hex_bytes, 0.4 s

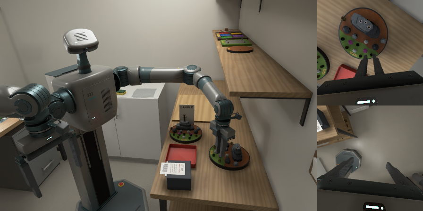R -332 459 479, 0 100 0, -55 0 -83, 128. L 270 709 854, 0 100 0, 43 0 -90, 20. Base. Camera 780, -3 44 90, 100 6 0

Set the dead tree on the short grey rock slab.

800800800800800800000AB23F06967DD7FB81DD82800800800
